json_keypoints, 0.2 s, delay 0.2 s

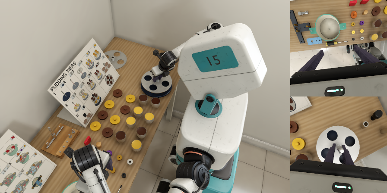R 391 -344 64, 28 -20 -94, -59 -81 0, 26. L 346 379 262, 0 0 -100, 0 -100 0, 128. Base. Camera 110 541 1123, 22 -55 -80, -92 -38 1
{"right": {"points": [357.8, -319.8, 176.9, 404.4, -325.0, 64.0, 377.5, -362.2, 64.0]}, "left": {"points": [346.0, 379.5, 381.5, 345.9, 305.5, 261.5, 346.0, 453.5, 261.5]}, "base": [0.0, 0.0, 0.000]}

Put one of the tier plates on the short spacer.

{"right": {"points": [357.8, -319.9, 176.9, 409.7, -317.6, 64.1, 372.3, -369.5, 64.0]}, "left": {"points": [346.0, 379.6, 381.6, 346.0, 305.5, 261.6, 346.0, 453.5, 261.5]}, "base": [0.0, 0.1, 0.001]}
